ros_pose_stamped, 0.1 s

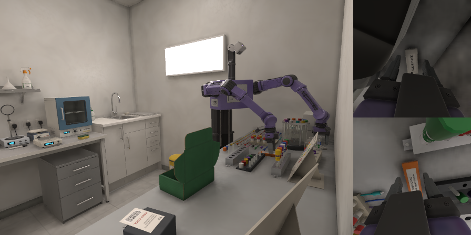R 535 -24 839, 10 6 -99, 54 -84 0, 58. L 549 410 835, -3 10 -99, 67 74 5, 60. Base. Camera 1492 -1010 1262, -94 32 -14, 33 94 -4
right_pose: {position: {x: 0.5351, y: -0.0239, z: 0.8388}, orientation: {x: -0.958, y: -0.279, z: -0.058, w: 0.016}}
right_gripper: {position: 0.0583}
left_pose: {position: {x: 0.5494, y: 0.4104, z: 0.8351}, orientation: {x: -0.355, y: -0.933, z: -0.040, w: 0.030}}
left_gripper: {position: 0.0599}
base: {forward: 0.0000, left: 0.0000, turn_left: 0.000}

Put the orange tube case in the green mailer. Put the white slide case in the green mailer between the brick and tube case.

right_pose: {position: {x: 0.5353, y: -0.0238, z: 0.8187}, orientation: {x: -0.958, y: -0.279, z: -0.059, w: 0.016}}
left_pose: {position: {x: 0.5503, y: 0.4112, z: 0.8179}, orientation: {x: -0.352, y: -0.935, z: -0.040, w: 0.031}}
base: {forward: -0.0002, left: 0.0000, turn_left: 0.000}
